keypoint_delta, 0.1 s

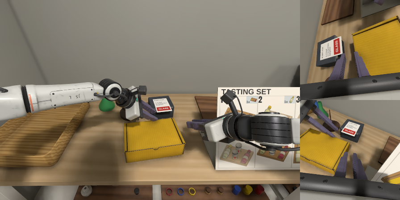R 163 373 393, -34 61 71, 90 1 43, 16. L 16 411 489, 56 73 38, 14 37 -92, 28. Base. Camera 500, 0 56 83, 100 0 0

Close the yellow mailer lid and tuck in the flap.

R500500502500502500500502500 L503524481493506491499512484 B500500500
